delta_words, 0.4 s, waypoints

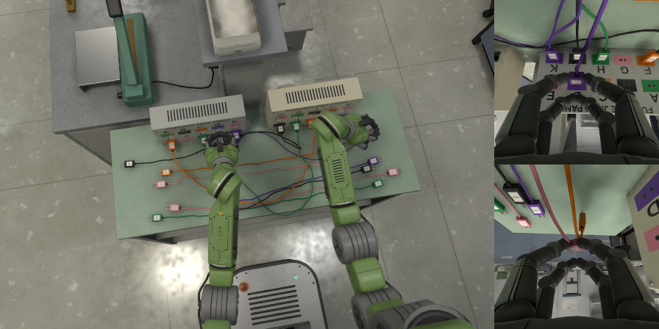R 391 1053 386, 70 68 22, -30 -1 96, 10, tips 18 -18 146, 18 8 146, -18 5 148, -18 -5 148. L -82 1040 351, -11 69 72, -99 0 -16, 18, tips 19 16 147, 18 -18 147, -18 -6 146, -18 4 146. Base. Camera 2014, 0 97 25, 100 0 0

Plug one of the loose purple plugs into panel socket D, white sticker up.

R up 1 tipaway 0 close 10t500511496i500486494m500480490r500519490 L right 0 close 15t500488495i500517493m500516493r500484492 B500500500
